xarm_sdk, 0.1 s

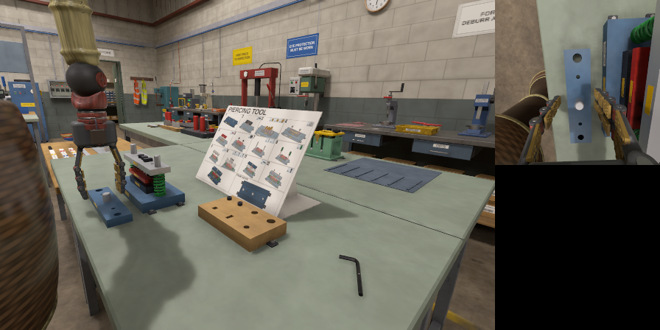R 372 149 933, 1 0 -100, 96 -27 1, 71. Base. Camera 57 -518 1178, 81 53 -26, 55 -83 2
arm.set_servo_cartesian([371.5, 149.3, 933.1, 179.6, 0.1, 74.2])
arm.set_gripper_position(460)
base.move(0.0, 0.0, 0.0)

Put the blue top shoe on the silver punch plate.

arm.set_servo_cartesian([371.2, 141.7, 925.6, 179.5, -0.3, 74.2])
arm.set_gripper_position(428)
